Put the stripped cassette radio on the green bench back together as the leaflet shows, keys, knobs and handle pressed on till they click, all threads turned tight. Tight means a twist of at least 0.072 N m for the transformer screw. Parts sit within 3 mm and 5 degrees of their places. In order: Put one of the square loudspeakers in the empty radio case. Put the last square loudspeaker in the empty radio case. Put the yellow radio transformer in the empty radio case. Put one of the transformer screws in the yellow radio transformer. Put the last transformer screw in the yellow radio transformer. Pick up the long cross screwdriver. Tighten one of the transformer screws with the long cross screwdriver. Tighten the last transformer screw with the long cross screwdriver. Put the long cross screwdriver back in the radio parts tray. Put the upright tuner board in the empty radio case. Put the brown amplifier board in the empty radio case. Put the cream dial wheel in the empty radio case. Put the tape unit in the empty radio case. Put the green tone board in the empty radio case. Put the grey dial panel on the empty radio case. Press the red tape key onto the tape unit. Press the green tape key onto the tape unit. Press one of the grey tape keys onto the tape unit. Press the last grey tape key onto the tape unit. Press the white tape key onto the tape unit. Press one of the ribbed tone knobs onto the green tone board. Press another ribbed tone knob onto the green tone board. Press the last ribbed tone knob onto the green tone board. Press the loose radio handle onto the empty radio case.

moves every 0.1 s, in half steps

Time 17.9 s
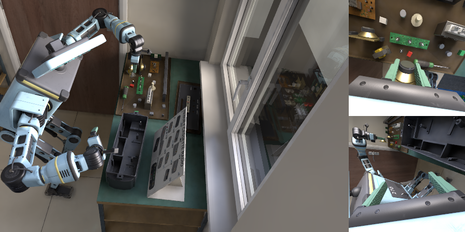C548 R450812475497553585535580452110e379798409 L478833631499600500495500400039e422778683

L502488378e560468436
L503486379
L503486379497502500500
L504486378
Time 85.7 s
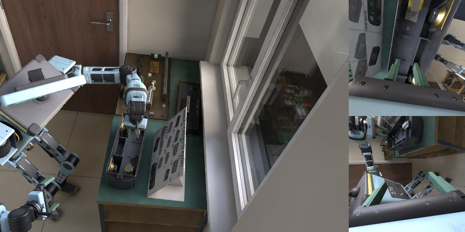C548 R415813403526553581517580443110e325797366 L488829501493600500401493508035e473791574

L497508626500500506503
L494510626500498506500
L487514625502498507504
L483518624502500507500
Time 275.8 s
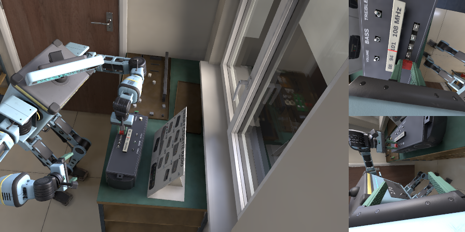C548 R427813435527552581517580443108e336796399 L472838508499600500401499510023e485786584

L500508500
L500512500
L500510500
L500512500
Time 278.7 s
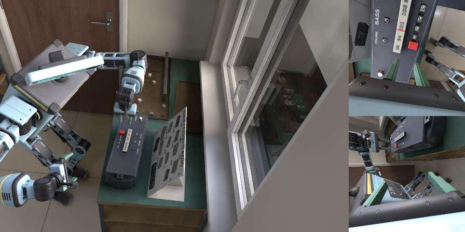C548 R427813435527552581517580443108e336796399 L475830522500600499400500509038e486784596

L526516603501498501505e496512604
L528520610500496500500e487512614
L528520610501496499504e480514613
L525518610e472516609
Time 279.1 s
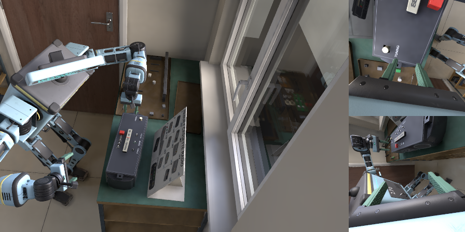C548 R427813435527552581517580443108e336796399 L481835546500600500400500507047e483787620

L524518605500498500504
L522524595501496501500
L519532578
L516542560
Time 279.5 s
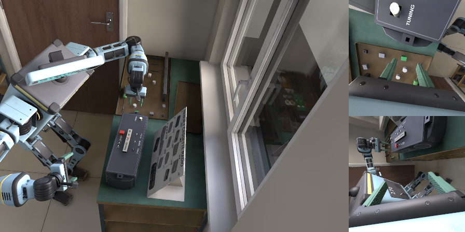C548 R427813435527552581517580443108e336796399 L486841565500600500400500505051e475791639

L511554545500498500500
L509564532
L504562520501500499503
L500548508
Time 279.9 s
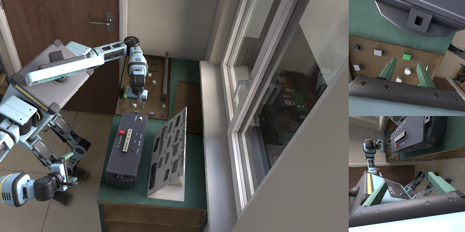C548 R427813435527552581517580443108e336796399 L487854571500600501400500504054e471797646

L500530503500500500500e499504501
hold
L500502500
hold
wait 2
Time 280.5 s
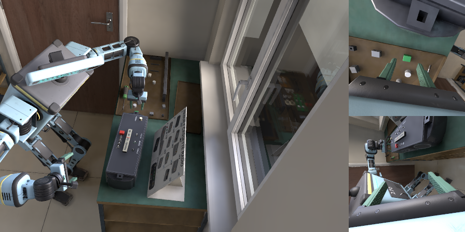C548 R427813435527552581517580443108e336796399 L487856571500600500400500504054e471798646

L500508500500498500492
L500518500500496500482
L500532500500496500500
L500542500500496500500
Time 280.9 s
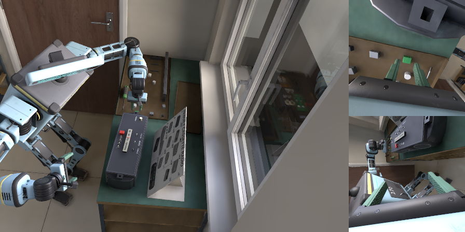C548 R427813435527552581517580443108e336796399 L487860571500600500400500502036e471799646

L500540500
L500532500
L500518500
hold
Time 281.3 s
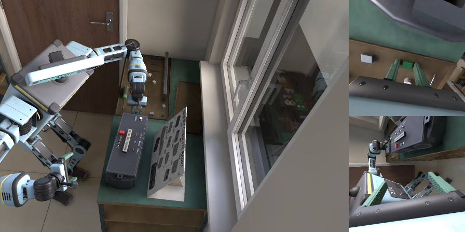C548 R427813435527552581517580443108e336796399 L487867571500600500400500501036e471802646

hold
L499500499500500500478
hold
L500500500
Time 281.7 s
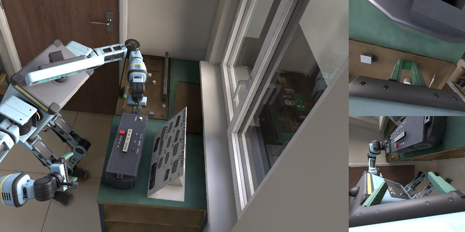C548 R427813435527552581517580443108e336796399 L487867571500600500400500501023e471802646

hold
hold
hold
L500482500
L500460500
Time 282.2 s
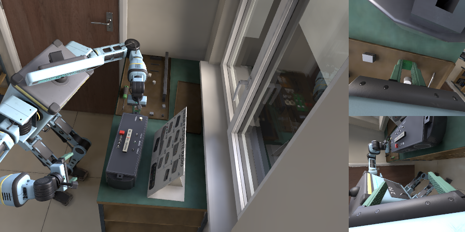C548 R427813435527552581517580443108e336796399 L487864571500600500400500501023e471802646

L500434497
L500416492e504464496
L496412480e510458485
L492418466500502500500
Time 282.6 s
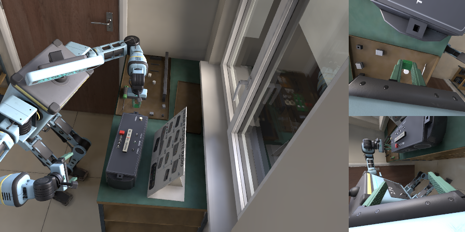C548 R427813435527552581517580443108e336796399 L487849569500600500400500501023e472795645

L489432450
L485442436500502500500
L481454416500504500500
L479466401
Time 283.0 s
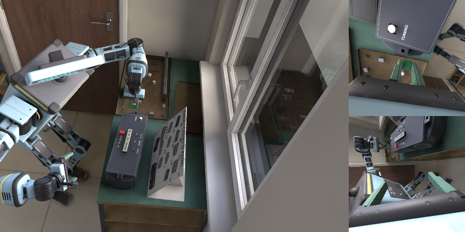C548 R427813435527552581517580442108e336796399 L483835553500600500400500504023e479789632

Re500502500 L477472391500504500500e535472392
L474474388500504500500
L474474388500504500500
L472472387499504501500
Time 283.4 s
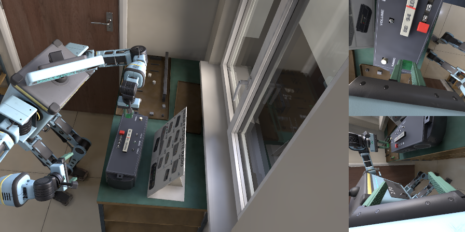C548 R427813435527552581517580442108e336796399 L478830531500600501400500506023e485784607

L474474391497504500500
L477478399499504499500e491476399
L481488416499504499500
L485500436
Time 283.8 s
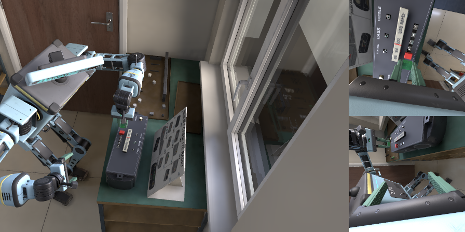C548 R427813435527552581517580443108e336796399 L472825508500600500400500509023e484780585

L492516458
L494528473500502500500
L496536486
L500534494
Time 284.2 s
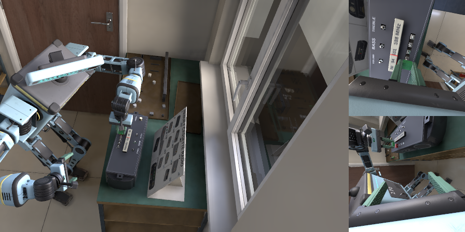C548 R427813435527552581517580443108e336796399 L471831503500600501401500510023e483782578

L500520500
L501508501
hold
L500500500
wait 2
L500502500
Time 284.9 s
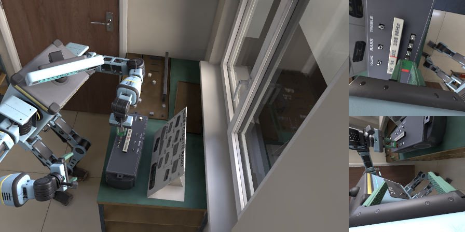C548 R427813435527552581517580443108e336796399 L472833503500600500401500510023e484784578

L500506500
L497510500
L499510501
L500510500
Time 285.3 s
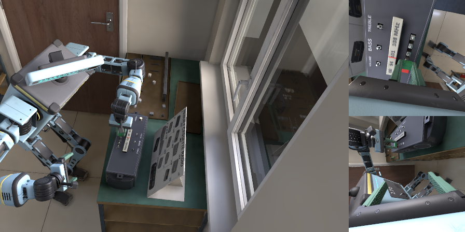C548 R427813435527552581517580443108e336796399 L471835503500600500401500510023e484785579

L500508500
L500508500
L500508500
L500508500
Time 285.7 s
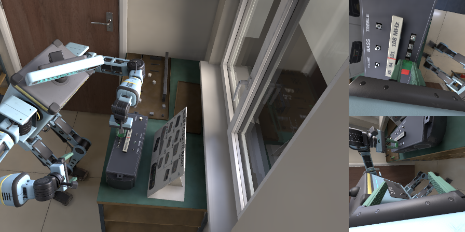C548 R427813435527552581517580443108e336796399 L471837503500600500401500510023e484786579

L500506500
L500504500
hold
hold
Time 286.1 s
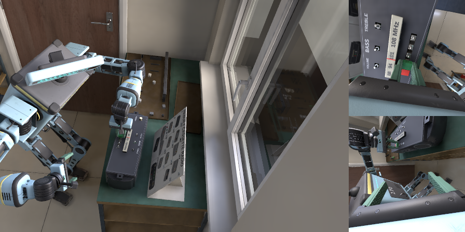C548 R427813435527552581517580443108e336796399 L471838503500600500401500510023e484786579

hold
L500504500
L500508500
L500512500
L500510500
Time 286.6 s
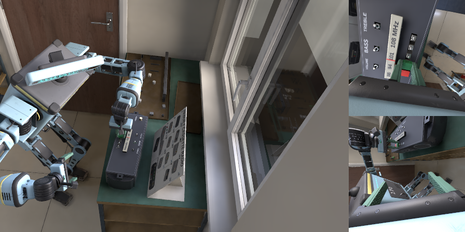C548 R427813435527552581517580443108e336796399 L471839503500600500401500510023e484787579

L500510500
hold
L499504499
L499500499
L499498499
hold
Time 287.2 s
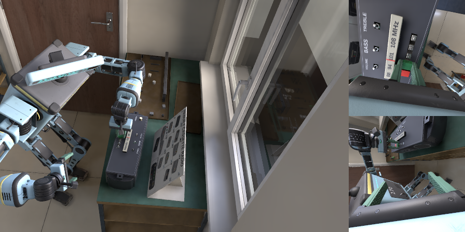C548 R427813435527552581517580443108e336796399 L471839503500600500400500510023e484787579

hold
L500498500500500500510
L500498500500500500508
hold
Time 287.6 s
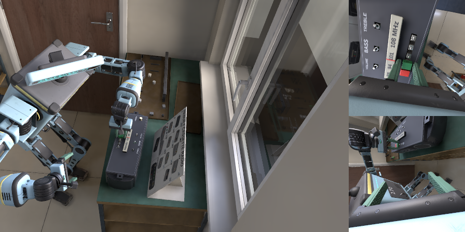C548 R427813435527552581517580443108e336796399 L471839503500600500400500510031e484787578

hold
L501492501
L502474504499498501500
L506462511500492500500
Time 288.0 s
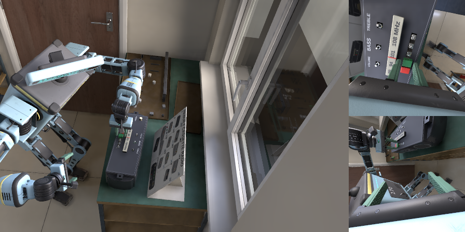C548 R427813435527552581517580443108e336796399 L472835503500600500400500509031e484786579

L515462522500488500500
L526472537500480500500
L537486555500468500500
L547500574500458500500
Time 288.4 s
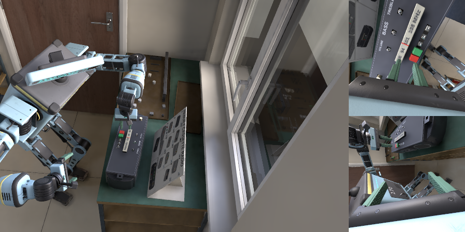C548 R427813435527552581517580443108e336796399 L478830513500600500401500489031e485783587

L560508591500448500500e505502596
L568512604500442500503e500506602
L571514606500440500500e493510604
L568516607501440501500e487512598
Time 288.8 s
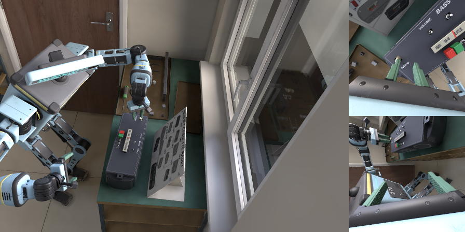C548 R427813435527552581517580443108e336796399 L493833535500600499414500448034e485784609

L570512605501440501500e482510589
L570512605500440500500e478506582
L570512605501440499500
L570512605501442499500
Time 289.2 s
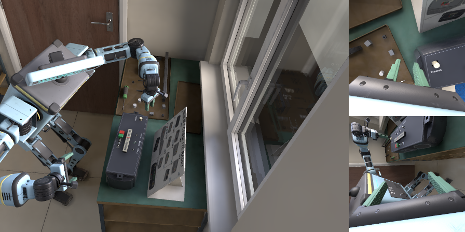C548 R427813435527552581517580443108e336797399 L508835558500600499446499416034e480786628

L570514605501440501500
L567514602501442501503
L565516598501446499500
L556524585501452499500
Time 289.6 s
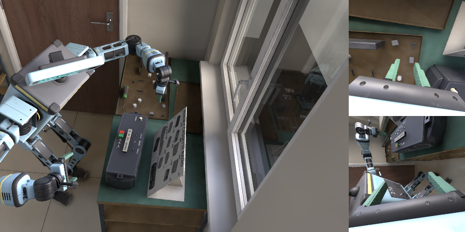C548 R427813435527552581517580443108e336797399 L522839580500600499486499401037e475790639

L542536567500462500500
L531550549501472499500e492512515
L523564534501482499500
L514564520500488500500
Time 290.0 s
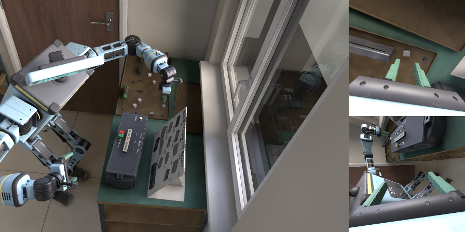C548 R427813435527552581517580443108e336796399 L529850590500600499505500400037e473793643

L505556510
L503534503
L500514500
hold
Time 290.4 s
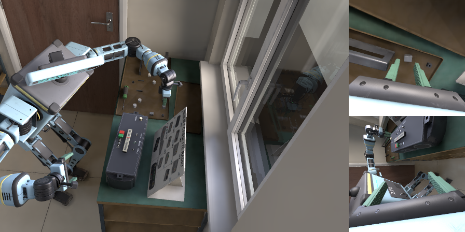C548 R427813435527552581517580443108e336796399 L529857590500600499507499400037e473796643

hold
hold
L501500499
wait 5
L500502500
hold
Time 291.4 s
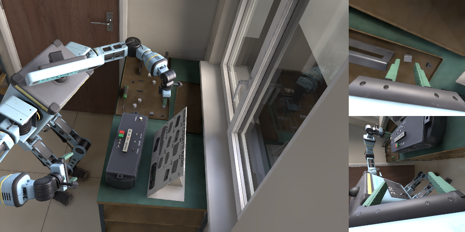C548 R427813435527552581517580443108e336796399 L529857590500600499507499400037e473796643

hold
hold
L500504500501496499500
L501508499501492499500
L501514499500486500500
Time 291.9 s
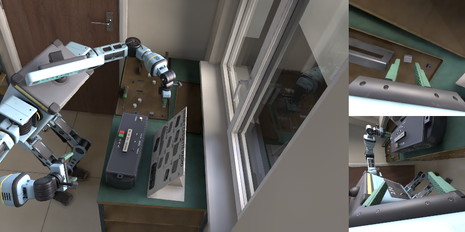C548 R427813435527552581517580443108e336796399 L529858590500600500510500400037e473797643

L501520499500482500500
L501528499501486499500
L501534499501492499500
L500532500500496500500
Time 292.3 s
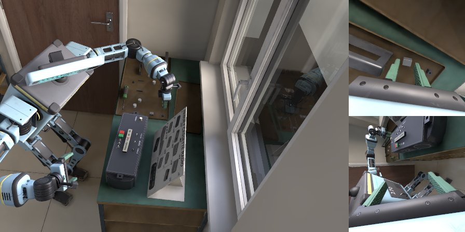C548 R427813435527552581517580443108e336796399 L530864590501600500519500402037e474799642

L500524500
L500512500
hold
hold
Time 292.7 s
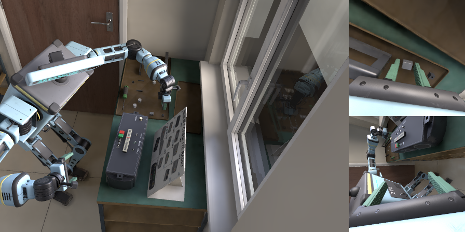C548 R427813435527552581517580443108e336796399 L530867590500600500520500402037e474800642

L500500500500500500478
hold
hold
hold
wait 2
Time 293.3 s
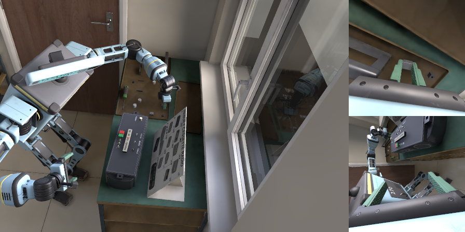C548 R427813435527552581517580443108e336796399 L530867590500600500520500402023e474800642

L500482500
L500462497500502500500
L497446489500506500500
L492440479500510500500e503470494
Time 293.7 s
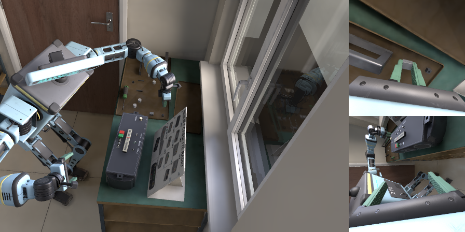C548 R427813435527552581517580443108e336796399 L529860589501600500518500402023e474798642

Re500500500 L486442461500520500500e508472485
L481450446500528500500
L473458425501538501500
L469452408499548501500
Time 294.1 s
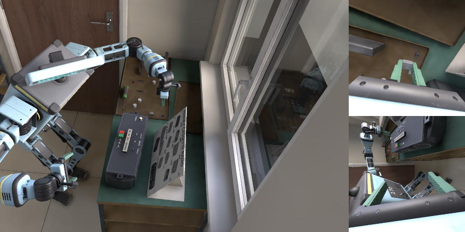C548 R427813435527552581517580443108e336796399 L526850580501600500502500400023e477793637

L464454399499554501500
L461454396500554500500e526472435
L459456396500554500500
L455458398500556500500
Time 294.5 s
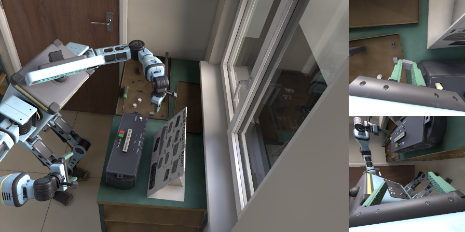C548 R427813435527552581517580443108e336796399 L517838555501600500458500409023e482788624

L449464398499558501500
L443468398499556501500
L435476402500556500500
L431482403500558500500
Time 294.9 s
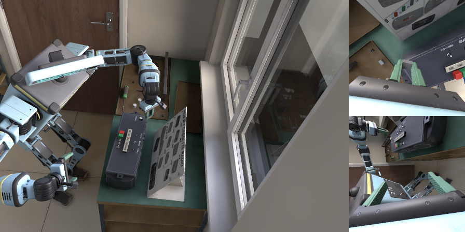C548 R427813435527552581517580443108e336796399 L504831533500600500424500435023e485784607

L425488409499556501500e503488425
L421492411499554501500e499488426
L419496414499554499500e496494424
L417500415499554499500e491494420
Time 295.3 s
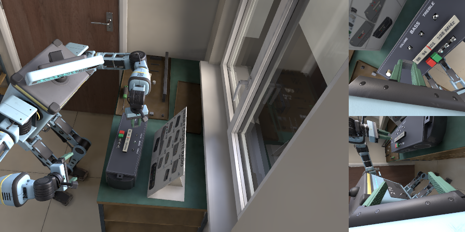C548 R427813435527552581517580442108e336796399 L487830514501600500404501473023e485782590

L423500424500550500500
L433500434499542501500
L451504453499532501500
L470508471500520500500
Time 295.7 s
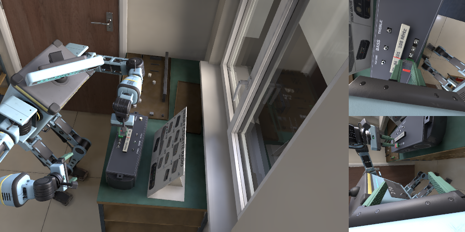C548 R427813435527552581517580443108e336797399 L473830499500600500400500505023e483782576

L485514484500510500500
L494522495
L499516499
hold
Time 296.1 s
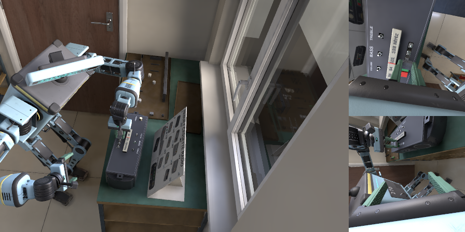C548 R427813435527552581517580443108e336797399 L471833497500600500400500509023e482784573

hold
L500500500
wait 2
L500502500
L500506500
L500510500499502501500
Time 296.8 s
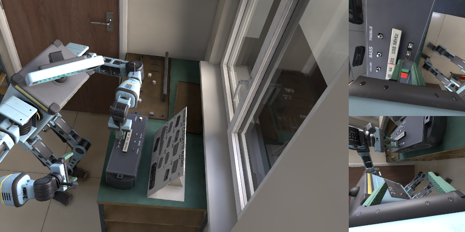C548 R427813435527552581517580443108e336797399 L471834497500600500400500509023e482784573

L499510501
L499508501
L500508500
L500508500
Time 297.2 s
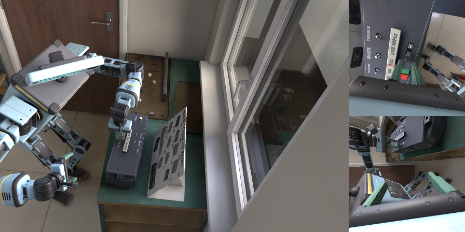C548 R427813435527552581517580443108e336797399 L471836497500600499401500510023e483785574

L500506500
L500506500
L500508500
L500506500
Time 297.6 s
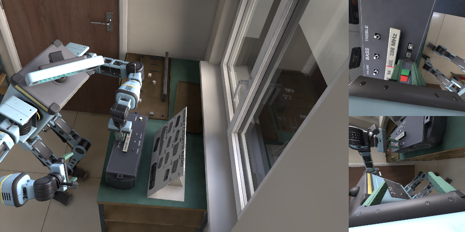C548 R427813435527552581517580443108e336797399 L471838497500600499401500510023e483786574

hold
hold
L500504500
L500508500
L500510500
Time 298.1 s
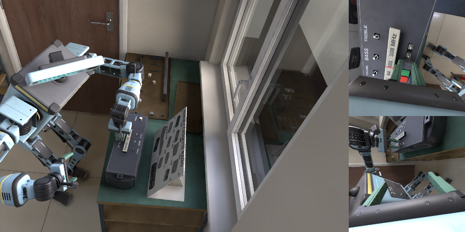C548 R427813435527552581517580443108e336797399 L471839497500600499401500510023e483787574

L500510500
hold
hold
L500504500
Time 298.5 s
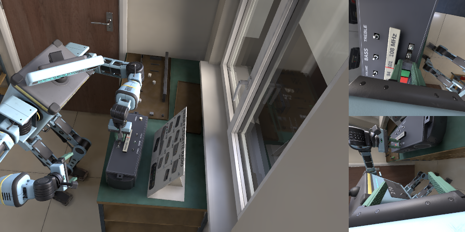C548 R427813435527552581517580443108e336797399 L471839497500600499401500510023e483787574

L500498500
hold
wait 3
L499498499500500500510
L499498499500500500508
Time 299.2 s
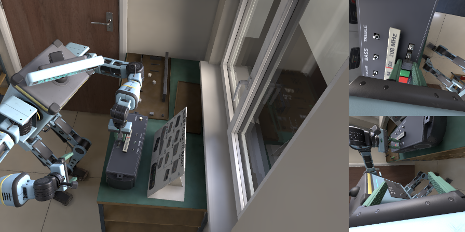C548 R427813435527552581517580443108e336797399 L471839497500600499401500510033e483787574

hold
hold
L501498501
L501482501
L502462504
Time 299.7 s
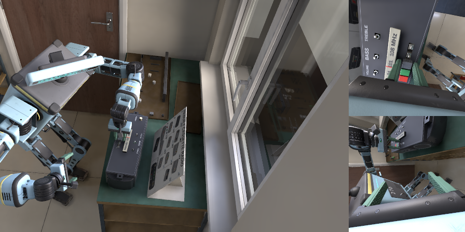C548 R427813435527552581517580443108e336797399 L471837497500600499401500510031e483786574

L506448514
L513444525501500501503
L521454537
L528470549500498500500
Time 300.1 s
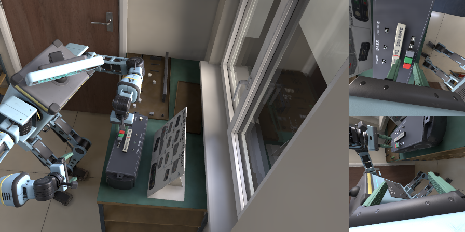C548 R427813435527552581517580443108e336797399 L473826502499600500401499510034e483781579

L539490570
L546508587500498500506
L554520599501498501500e508510599
L557524604501498501504
